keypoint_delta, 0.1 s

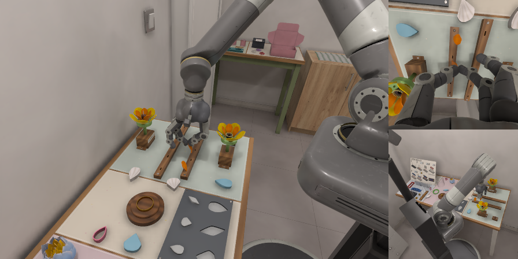R 13 500 649, 0 100 0, -97 0 25, 0, tips 0 2 170, 30 60 178, 0 20 177, -30 60 178. Camera 602, 3 57 82, 100 -5 0

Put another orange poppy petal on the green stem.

R516455501502500503501500496t500509494i500500500m500488496r500499500
